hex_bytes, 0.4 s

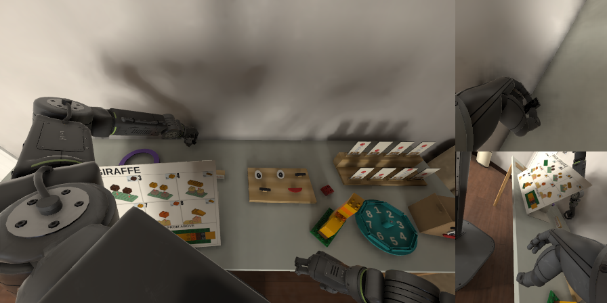R 213 556 41, -1 100 0, -82 0 58, 47, tips 13 9 104, 20 68 105, 5 69 105, -9 34 55, -18 32 50. L -164 613 558, -1 100 -1, -43 -2 -90, 3, tips 14 -29 90, 16 -53 91, 6 -36 54, -8 -34 49, -17 -32 45. Base. Head 31 50. Camera 1403, 0 77 64, 100 0 0

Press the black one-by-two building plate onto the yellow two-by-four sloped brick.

8008008008008008006C180080080080080080080080080080080080080080080080480A74E800800800FFF800800800800800800800800800800800800800800800800800800800800
